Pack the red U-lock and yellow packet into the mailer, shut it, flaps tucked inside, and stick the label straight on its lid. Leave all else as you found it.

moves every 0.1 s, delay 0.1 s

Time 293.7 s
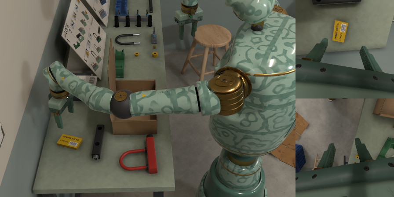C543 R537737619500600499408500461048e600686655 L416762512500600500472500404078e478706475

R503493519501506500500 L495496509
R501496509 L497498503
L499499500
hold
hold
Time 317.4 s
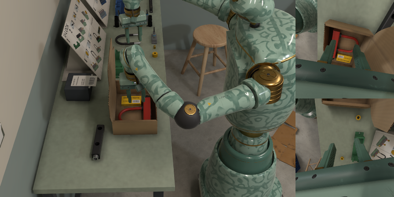C543 R478746621502600493406500467045e527707671 L484757532504600505400505495042e530724480

R473488486499511501500 L478471473
R473489486499510500500 L471476481501500501500e496479512
R473490486498510500500 L463482490501499502500
R474490487499509501500 L460486497501499503500
R481492491500507501500 L468491501
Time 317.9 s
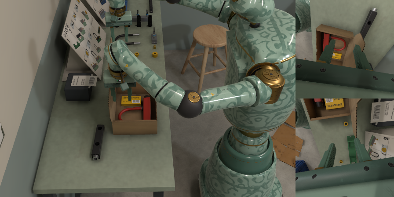C543 R461740611502600490401501488045e521703652 L469741517502600508400502494045e529712483

R489494494500504501500 L480496501500500502500
R495497497500502501500 L491498501
hold
hold
hold
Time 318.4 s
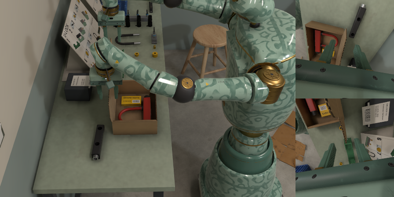C543 R456737608501599490400500495045e520701640 L459738516500600509400500494045e525709495

hold
hold
R501506501500501500500 L500506501
R502515502 L499514502
R501522502500501499500 L499521502500501499500
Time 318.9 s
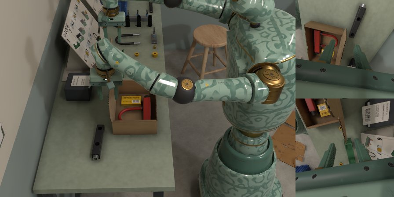C543 R456738608500599490400500496045e520701641 L459740517499600509400500494045e525710495

R501525500 L500524503
R501520498 L501519502
R501512498499500501460 L501511501500500501460
R501505500500500501460 L501505501500500501460
R501501501500501500475 L501501500500500500469
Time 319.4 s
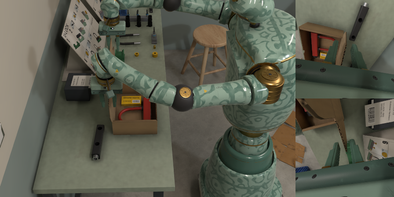C543 R456749608501599489400500497025e519708646 L459750518500600509400500495031e525716493

hold
L501499500500499500500
R504499500500506500500 L504499500500493500500
R507499499500513500500 L507499501500486500500
R511499498500521500500 L511499502500479500500
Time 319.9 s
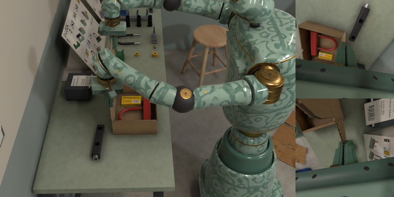C543 R456750608500599490400500501002e519708647 L459750518499600509400500490002e525717492

R514499497500527500500e503510518 L515500504500473500500
R514499495500530500500 L516500506501470501500
R514499494499530500500 L515500507501469501500
R513500493499530500500 L514500509501469500500
R513500492499531500500 L514500510501469501500
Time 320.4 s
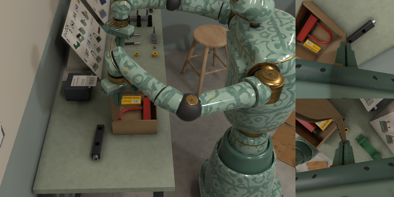C543 R464750606493599491415499553002e520713656 L467750520493600507421499438002e529716482

R512500490499531501500 L513500512501470501500
R511500490499531501500 L512501512501470501500
R509500489499530501500 L510501513501470502500
R508500489499530501500 L509501514501470502500
R507500488498531502500e498501494 L508501514502470502500
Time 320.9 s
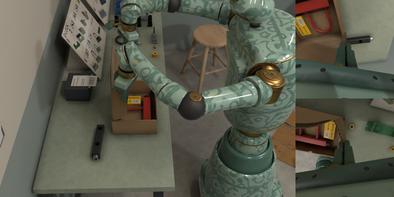C543 R469750601487599495453498588002e521716657 L472751526488599503463498407002e531712478

R506501488498531503500e499496495 L508502514502471503500
R507502489497527504500e499497497 L510504512503476506500
R510505492497522507500e501501504 L513508509503482511500
R517510496498514511500e504506514 L519514505502490516500
R523515500499505514500e507507521 L523519501501496519500
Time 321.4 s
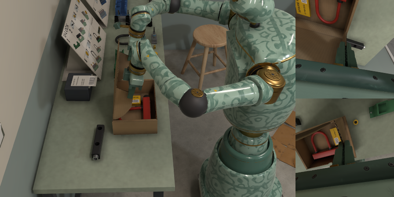C543 R475753594474597500504501600002e520716656 L478753534473596498513502401002e533708477

R524519502499501515500e509504524 L524523500501499520500
R523522502499501515500e509500521 L523525499501500519500
R520523502499501515500e507499515 L520527499501500518500
R517523501499501513500e505497511 L517526499501500517500
R513518501499500509500e503497505 L512520499501500512500
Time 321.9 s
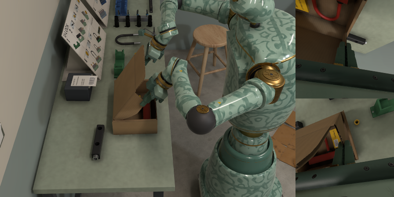C543 R487764594446584497504506600003e524719668 L489765534436577496512505401002e538716467

R508511501500500506500e501497502 L508513499502500506500
R504505501 L505508500502500502500
R502502501500501499524
hold
hold
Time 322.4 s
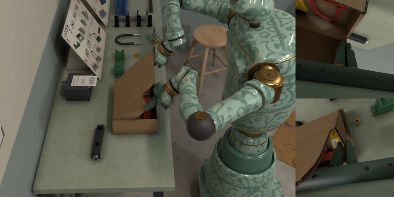C543 R490769595439579496503507600024e525718669 L491769535428569496511507401002e539722466

R500499500
R501498500
R508491502e502488502
R516484504499500499500e505481507
R518483510492500495500e515492525
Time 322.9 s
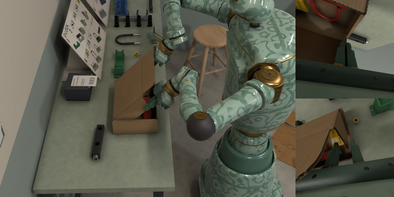C543 R492766596439579496504508600026e525716669 L491769535428569496511507401002e539722466

R516487516483500489500
R513492519477501485500
R509495518475501483500 L501501499
R505494513473500482500
R503492507472500482504
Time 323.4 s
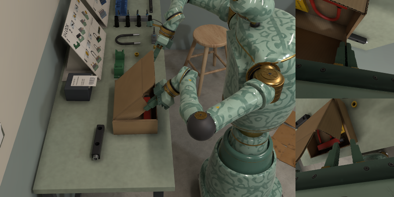C543 R499761604460586467511540591026e539721689 L491769535428569496511507401002e539722466

R501490501472501482500
R499488496473501482505
R497487494473500483500
R497486495472501483500
R497486496472501483500
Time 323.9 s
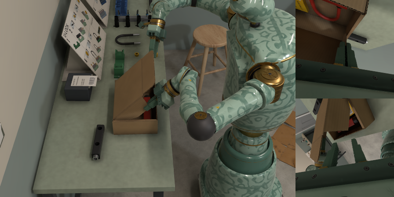C543 R498755604488567427533572561033e550731698 L491769535428569496511507401002e539722466

R497485496472501482504
R497485495472501482500
R496485496473501483503
R496485497474500484500
R496486498475500484500
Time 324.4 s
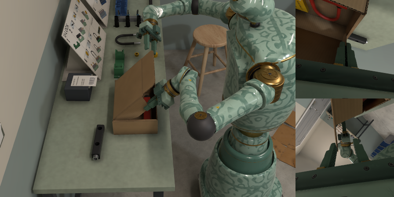C543 R496746602502525403561577521040e553742698 L491769535428569496511507401002e539722466

R497490499481500488500
R499494498488500493500
R500497498494500496500
R501499499
hold
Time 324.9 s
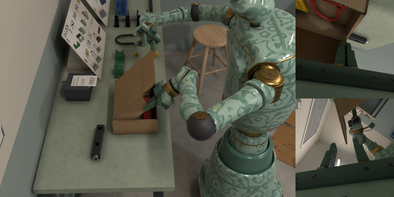C543 R495742601504500400573568503040e554750695 L491769535428569496511507401002e539722466

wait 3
R500500499
hold
hold
R501499499
hold
hold
R501499493500500501500
R502499486500500502500
R502500481e492501495
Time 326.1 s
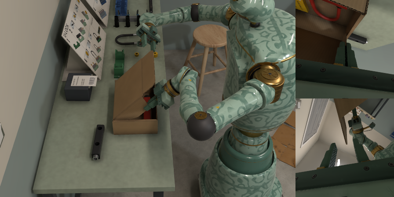C543 R495742601504500400573568503040e553751694 L491769535428569496511507401002e539722466

R502500478
R502499482
R501499489500500501460
R501500495
R500500499500500500500
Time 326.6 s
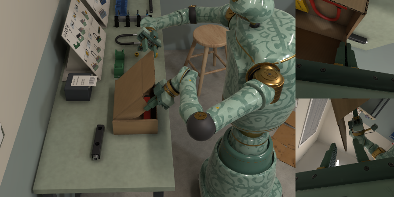C543 R496742591504500400572570503040e550752691 L491769535428569496511507401002e539722466

hold
L501501499501500499524
hold
hold
R501500500
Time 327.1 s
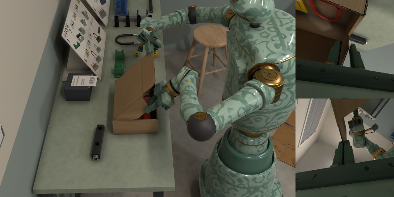C543 R496742591504500400572569503002e549752691 L492770535428570497512507401024e539723465

L501498500
L508491498
L515482494499501500500
L519474483496507498500
R501500500500500501500 L518469474493514495504
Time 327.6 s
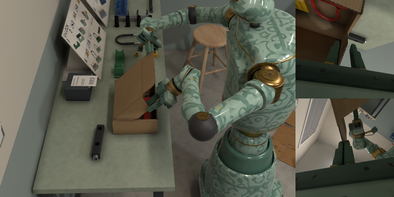C543 R496742591504500400572570503002e550752691 L495766533429570497511507401026e540720464

R503503500500500507500 L513469472490519493500
R506506500500500514500 L507471477488523492514
R508510500500500522500 L500473487487526491500
R510514500500500529500 L495475497486527490511
R509516500500500532500 L492481507486527490500
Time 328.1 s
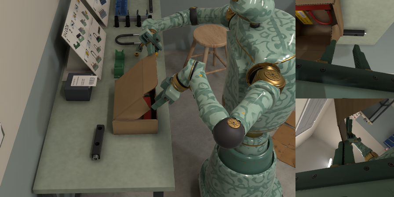C543 R498744591504500400560580502002e552754691 L501751522438578508479493403041e557712449

R507516500500500533500 L492489515487527491512
R506517500500500533500 L493499524487528491500
R504518500500500533500 L494506531486528491513
R502518500500500533500 L494511536486527491500
R501518500500500533500 L494514539486527491512
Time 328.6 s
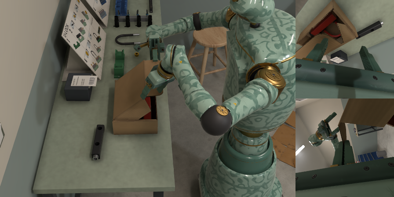C543 R502754591504500400499600500002e557762690 L497746532463592513426480436077e546707460

R499517500500500532500 L494516539487527491500
R498516500500500532500 L495516538487527491508
R496516500500500532500 L495517533489524493500
R495515500500500532500 L495519527491519494500
R494513499500501531500 L496524515495511497500
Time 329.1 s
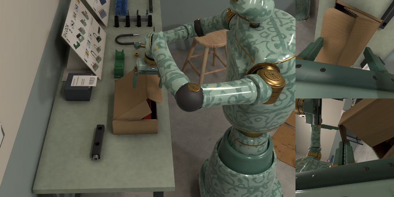C543 R502762591505499400447585497002e559769686 L493754551484599504403485481097e529707485

R494511499500501529500 L497526506498504500500
R495508499500501522500 L498521500
R497505500500500514500 L499513500500500500474
R499502500500500507500 L500506500
hold
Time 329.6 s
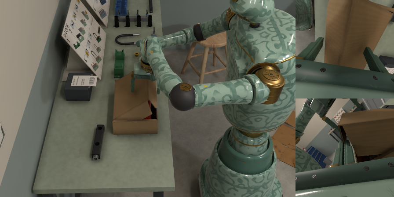C543 R499768591505500400413549496002e559772682 L491766556489599499401489496097e526714491

hold
R501499500500501500510
R502498500
R503498501
R502499509
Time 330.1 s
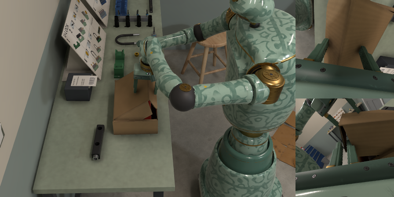C543 R499768591504500400411546496012e559772682 L491767556489599499401489496073e526714491

R500499518501500501500
R496498524504500504500
R492497524508501509506 L500500500500500501493
R486497517515503515500 L500502500500500503500
R482496510520504519506 L499504500500500506490
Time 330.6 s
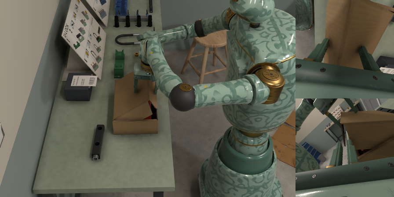C543 R497768600503506400408539500016e560768687 L491767556489599499401489496072e526714491

R479495507521504521500 L500508499500500510500
R478495508522504522504 L501511499500500512500e502512491
R478494508522504522500 L502512500500500512500
R478493508521504522503 L502513500501500512500
R477493509521505522500 L502513500501500512500
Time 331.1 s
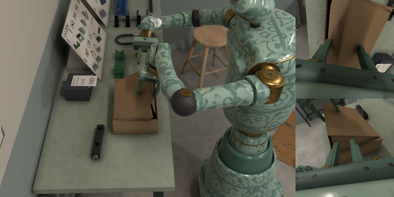C543 R486765605486541410401496514026e554756692 L492771556472596498404472496063e526718488

R483494507517504516500 L501509500500500509500
R492497504508502507500 L500504500
hold
R500500500500500500500
hold
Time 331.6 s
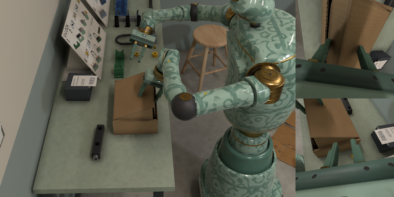C543 R479763607470555422406469515029e551749693 L493775556461592498408461496063e527721487

R500500500 L500500500500500500500
hold
hold
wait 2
R497499501503501503500 L498502500500500502500
R493498503506501506504 L497503500500500504500
